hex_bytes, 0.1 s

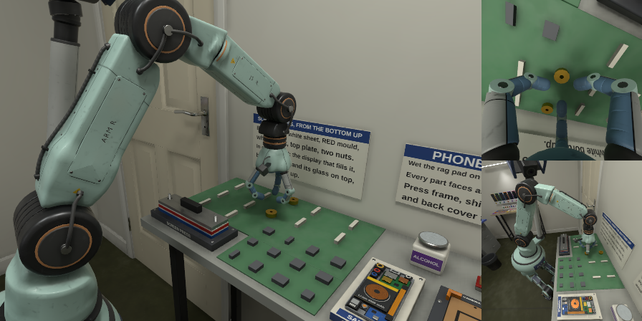R 85 376 759, -1 100 0, -61 0 79, 40, tips 0 -27 132, 24 14 132, -24 14 133. Base. Camera 422, 0 33 94, 100 0 0

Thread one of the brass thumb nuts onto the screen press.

7FF7FE80C800800800B85800800800800800800800800800800800800
